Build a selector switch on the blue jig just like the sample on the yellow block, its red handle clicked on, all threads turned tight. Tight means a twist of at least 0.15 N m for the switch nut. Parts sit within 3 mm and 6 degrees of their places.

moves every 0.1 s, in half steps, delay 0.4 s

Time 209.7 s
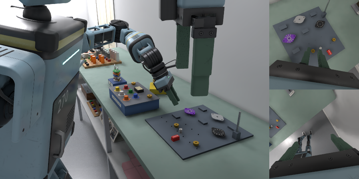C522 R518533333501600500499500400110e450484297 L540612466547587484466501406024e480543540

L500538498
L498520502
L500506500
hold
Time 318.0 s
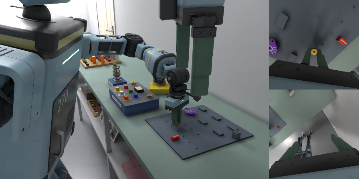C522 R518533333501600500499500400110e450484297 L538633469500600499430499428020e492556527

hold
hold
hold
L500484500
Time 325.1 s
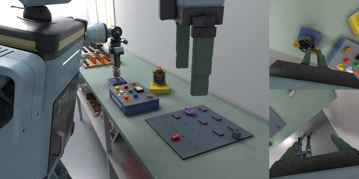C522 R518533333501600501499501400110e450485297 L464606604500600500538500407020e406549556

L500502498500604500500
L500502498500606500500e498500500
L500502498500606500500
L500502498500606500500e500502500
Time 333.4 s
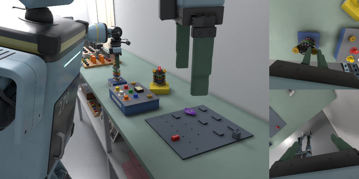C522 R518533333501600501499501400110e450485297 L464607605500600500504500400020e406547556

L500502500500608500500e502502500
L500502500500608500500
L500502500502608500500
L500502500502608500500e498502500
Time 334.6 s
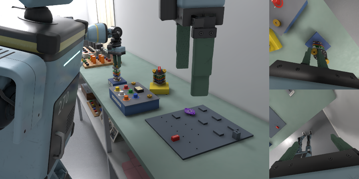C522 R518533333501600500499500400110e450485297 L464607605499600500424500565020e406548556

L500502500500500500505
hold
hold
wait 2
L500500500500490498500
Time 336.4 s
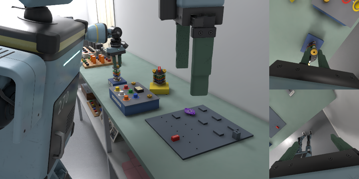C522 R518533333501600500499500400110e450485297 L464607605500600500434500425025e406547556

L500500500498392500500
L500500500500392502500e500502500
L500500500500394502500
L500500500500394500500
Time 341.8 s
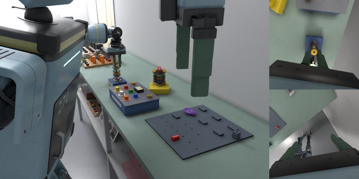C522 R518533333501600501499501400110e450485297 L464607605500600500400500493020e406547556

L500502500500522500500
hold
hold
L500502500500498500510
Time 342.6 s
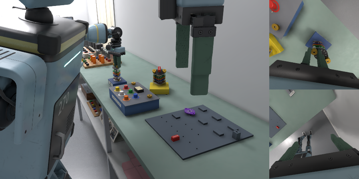C522 R518533333501600501499501400110e450486297 L464607605500600500425500566020e406548556

L500500500500454500500
L500500500500414500500
L500500500500396500500e498504500
L500500500500394500500
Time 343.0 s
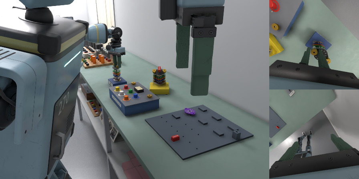C522 R518533333501600500499500400110e450485297 L464607605500600500424500565025e406548556

L500500500500392500500
L500502500498392500500e502502500
L502498500498392500500
L500498500500392500500
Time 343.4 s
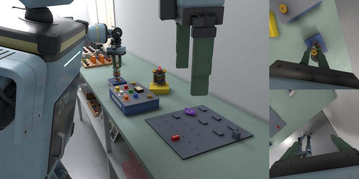C522 R518532333501600500499500400110e450485297 L465607605500600500400500507025e405547556

L500498500500392500500e498502500
L498502500500394500500
L500502500500394500500
L500500500498392500500e500502500
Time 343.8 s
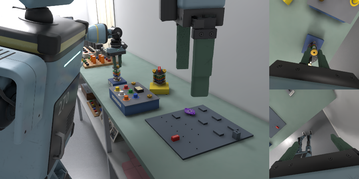C522 R518533333501600500499500400110e450486297 L465607605500600500427500432025e406547556

L500498500498392500500
L500500500500392502500e502500500
L500502500500392502500
L500500500500392500500e500504500
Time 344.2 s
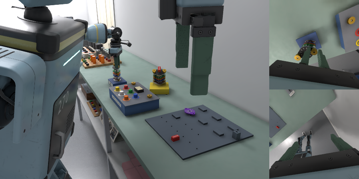C522 R518533333501600500499500400110e450485297 L464607604500600500500500400025e405547556

L500498500500392500500
L500500500498394500500
L500500500498394500500e500502500
L500500500500392500500
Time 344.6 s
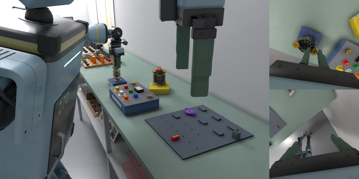C522 R518533333501600500499500400110e450486297 L464607605500600500574500432025e406547555

L500500500500392500500
L500502500498392500500e500502500
L500500500498392500500
L500500500500392502500e500502500
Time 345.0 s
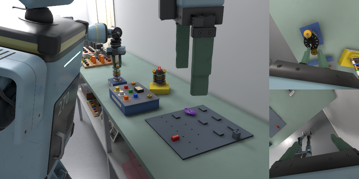C522 R518532333501600501499501400110e450485297 L465607605500600500600500508025e405547556

L500500500500394502500
L500500500498394500500
L500500500498392500500e502502500
L500500500500400500500
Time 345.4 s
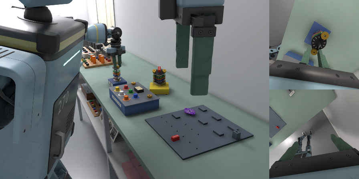C522 R518533333501600500499500400110e450485297 L464607605500600500562500579025e405547556

L500500500500438500500
hold
hold
L500500500500500500486
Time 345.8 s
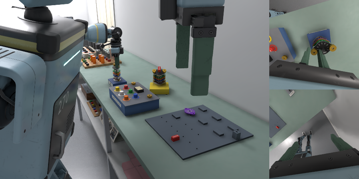C522 R518533333501600500499500400110e450486297 L465608605500600500486500599025e406547555

hold
L500500500
hold
hold
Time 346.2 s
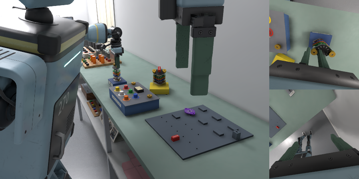C522 R518533333501600501499501400110e450486297 L464607605500600500468500595023e406547556

hold
L500500500500546500500
L500500500500592500500e500504500
L500500500500606500500
L500500500502606500500
L500500500502608498500e498504500
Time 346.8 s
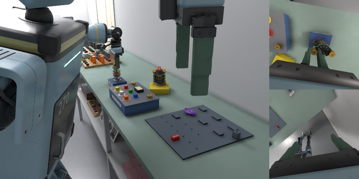C522 R518533333501600500499500400110e450486297 L464607605500600500482500598020e406547556

L500500500500608498500
L500500500502608500500
L500500500502608500500e500502500
L500500500502608500500
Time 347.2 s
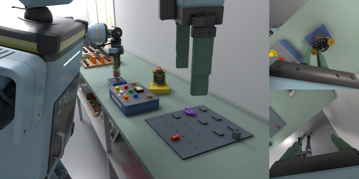C522 R518533333501600500499500400110e450485297 L464607605500600500559500581020e406547556

L500500500500606498500
L500500500500606498500e498504498
L500500500502608498500
L500500500502608498500
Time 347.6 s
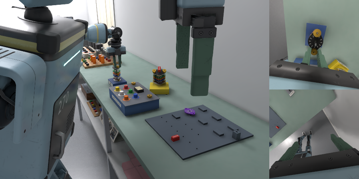C522 R518533333501600500499500400110e450485297 L464607605499600500599501511020e406547556

L500500500500608498500e498502498
L500500500500608498500
L500500500500608498500
L500502500500608498500e498502500
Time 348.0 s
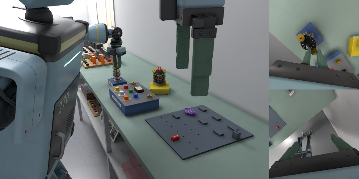C522 R518533333501600500499500400110e450485297 L464607605500600500576500435020e406547556

L500502500500606498500
L500502500500606500500e498502498
L500502500502608500500
L500502500502608500500
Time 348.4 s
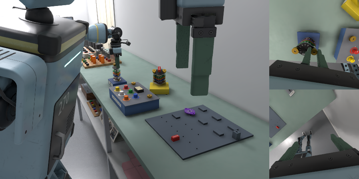C522 R518533333501600501499501400110e450485297 L465607605500600500504500400020e406547556

L500502500502608500500e500504500
L500502500500608500500
L500502500500608498500
L500502500500608498500e498502500
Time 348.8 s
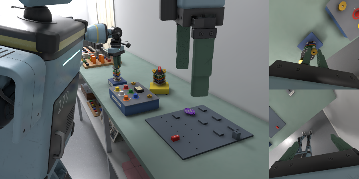C522 R518533333501600500499500400110e450485297 L464608605500600500430500429020e406547556

L500502500502608498500
L500502500502608498500
L500502500500600500500e500504498
L500502500500562500500
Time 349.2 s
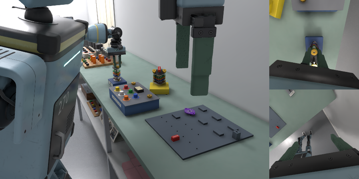C522 R518533333501600501499501400110e450485297 L464608604500600500400500503020e406547556

hold
hold
L500502500500500500500
L500502500500500500510
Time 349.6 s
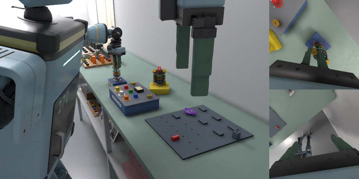C522 R518533333500600500499500400110e450485297 L464608604500600500424500565020e406548556

L500502500500500500505
hold
hold
L500498500500492500500
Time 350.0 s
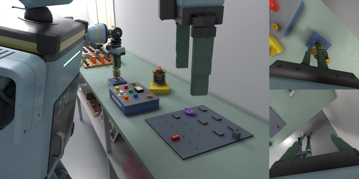C522 R518533333501600501499501400110e450485297 L464608604500600500425500566022e406548556

L500498500500454500500
L500500500500414500500
L500500500500396500500e500502500
L500500500500392500500
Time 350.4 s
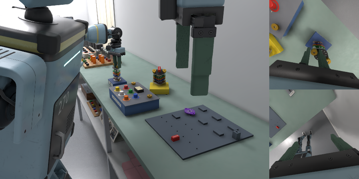C522 R518533333501600500499500400110e450485297 L464608604500600500424500564025e406548556

L500500500498392500500e500504500
L500500500498392500500
L500500500500392500500
L500500500500392502500e500502500
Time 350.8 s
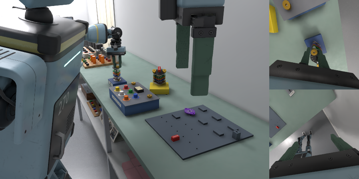C522 R518533333500600500499500400110e450486297 L464608604500600500400500497025e406547555

L500500500500392500500
L500500500500394500500
L498500500498394500500e500502500
L502500500498392500500
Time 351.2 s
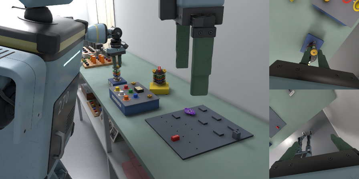C522 R518533333501600500499500400110e450485297 L464608604500600500434500424025e406547556

L502500500500392500500
L500500500500392502500e500502500
L498500500500392500500
L500500502500392500500
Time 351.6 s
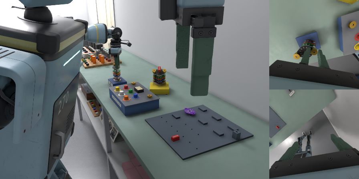C522 R518533333501600500499500400110e450485297 L464608604500600499511499401025e406547556

L500500500498394500500e500502500
L502500500498394500500
L500500500500392502500e500502500
L498502500500392502500
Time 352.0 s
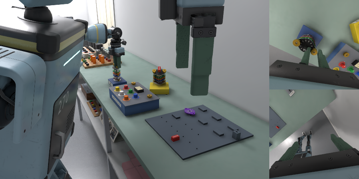C522 R518533333501600500499500400110e450485297 L464608605500600500580500440025e405547556

L500500500500392500500
L500500500498392500500e500502498
L500500500498392500500
L500500500500392500500
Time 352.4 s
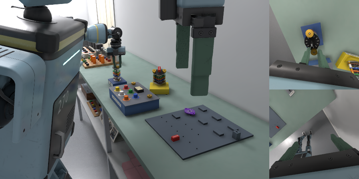C522 R518533333501600500499500400110e450485297 L465608605500600500598500518025e406547556

L500498500500394500500e498502500
L500500500498394500500
L500500500498392500500
L500502500500400502500e500502500
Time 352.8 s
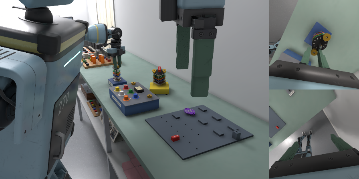C522 R518533333501600500499500400110e450485297 L465608605500600500553500584025e406547556

L500500500500438500500
L500500500500478500500
hold
L502500500500500500486
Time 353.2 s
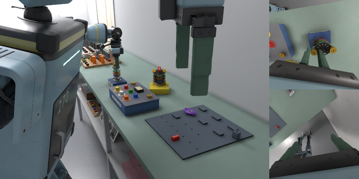C522 R518533333501600500499500400110e450485297 L464608605500600500477500597025e405547556

hold
hold
hold
hold
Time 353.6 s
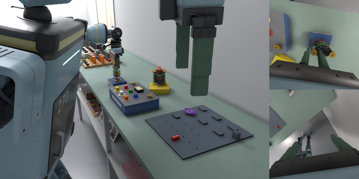C522 R518533333501600500499500400110e450485297 L464608605500600500468500595021e406547556

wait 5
L502498500500546500500
L502498500500592500500
L502500500500608500500e502504500
L502500500500608500500
L502500500500608498500
